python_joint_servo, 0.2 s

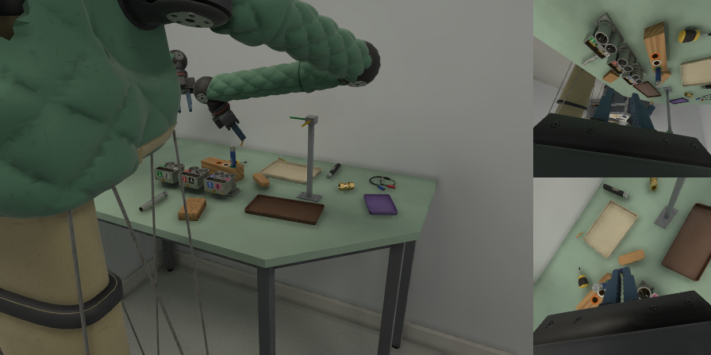R joints 69 24 -100 107 38 -99 138, 705 -14 201, 43 -35 -83, -74 -66 -11, 6. L joints 53 41 -57 81 101 -102 76, 774 252 260, -50 -42 -75, 64 -77 0, 30. Torso joints 931. Base. Camera -572 -628 658, 85 35 -40, 37 -93 -1
right.servo_j([1.204, 0.419, -1.738, 1.866, 0.667, -1.727, 2.403])
right.gripper.move(0.006)
left.servo_j([0.919, 0.711, -1.003, 1.409, 1.769, -1.787, 1.335])
left.gripper.move(0.030)
torso.move(0.931)
base.move(0.000, 0.000, 0.000)

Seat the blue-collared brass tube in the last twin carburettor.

right.servo_j([1.208, 0.352, -1.820, 1.927, 0.568, -1.811, 2.447])
right.gripper.move(0.004)
left.servo_j([0.919, 0.712, -1.002, 1.410, 1.769, -1.787, 1.336])
torso.move(0.930)
